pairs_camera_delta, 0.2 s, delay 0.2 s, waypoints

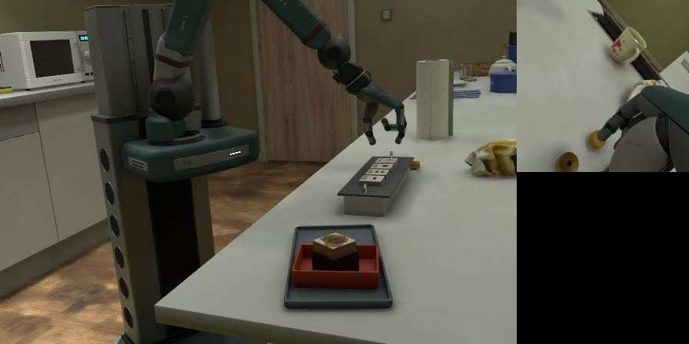R 301 -78 1231, 7 97 24, 99 -4 -15, 28, tips 16 16 124, 15 75 125, 6 43 74. Base. Camera 318, -8 -97 -24

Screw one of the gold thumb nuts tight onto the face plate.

position x=+1 y=+9 z=+7 rotation rx=+0.1 ry=+0.1 rz=+0.1 grip=+1 thumb thumb_x=-1 thumb_y=+0 thumb_z=+0 index index_x=+0 index_y=+2 index_z=+0 middle middle_x=+0 middle_y=+0 middle_z=+1 | base forward=+0 left=+0 turn_left=+0.0
